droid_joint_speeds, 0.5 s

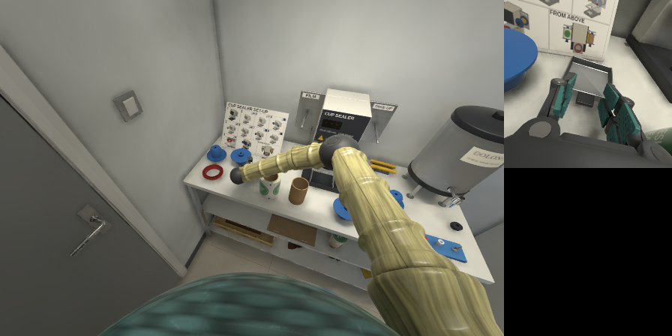R joints 84 4 52 76 36 80 130, 904 14 44, 74 -44 -51, -51 -86 0, 49. Torso joints 771. Base. Camera 131 5 841, 70 5 -72, 7 -100 0

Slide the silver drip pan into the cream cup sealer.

[-0.03, -0.01, -0.01, -0.04, -0.02, -0.02, 0.00, 0.56, 0.000, 0.000, 0.000, 0.000]
